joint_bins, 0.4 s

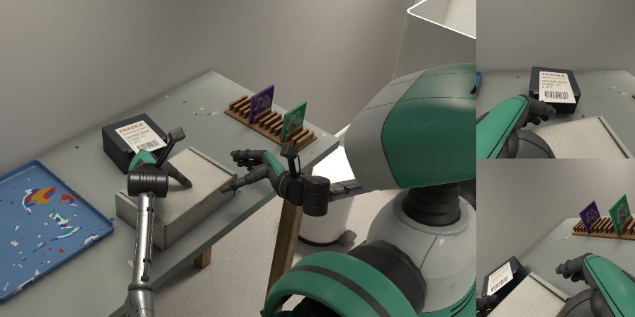R joints 38 47 -61 136 -20 -88 151, 490 -108 945, 78 46 -42, 51 -86 0, 96, tips 15 -12 123, 21 104 125, 4 106 125, -12 107 122, -28 104 102. L joints 52 27 -45 96 47 -53 62, 598 -20 927, 1 -71 -70, -100 -1 0, 96, tips 16 11 123, 21 -104 125, 4 -103 126, -13 -104 122, -28 -102 103. Torso joints 229. Base. Camera -78 606 1732, 47 -61 -63, -74 -66 8

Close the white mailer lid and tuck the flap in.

128 128 128 128 128 128 128 255 128 128 128 128 128 128 128 128 128 128 128 128 128 128 128 128 128 128 128 128 128 128 223 132 125 129 128 128 128 128 128 128 128 128 128 128 128 128 128 128 128 128
